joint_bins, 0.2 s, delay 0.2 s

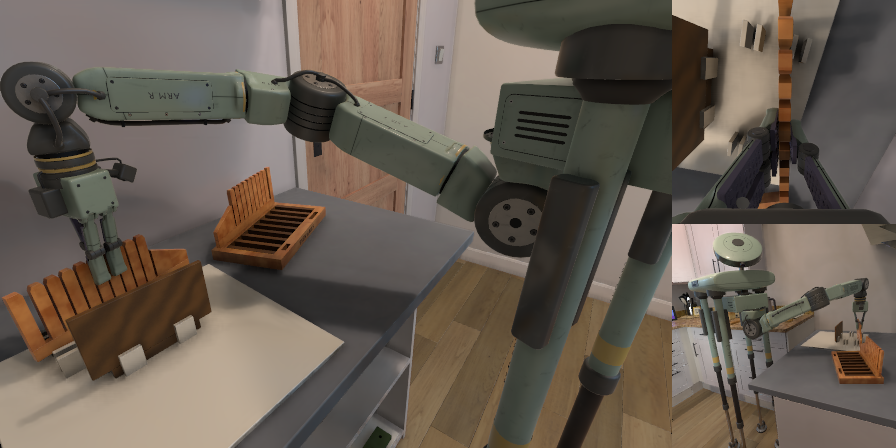R joints -25 112 -94 66 -69 95 149, 546 530 105, 0 0 -100, 86 52 0, 9. Torso joints 618. Base. Camera -27 477 379, 77 -48 -42, -54 -84 -2

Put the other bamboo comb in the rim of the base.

124 134 131 117 131 137 122 0 128 128 128 128
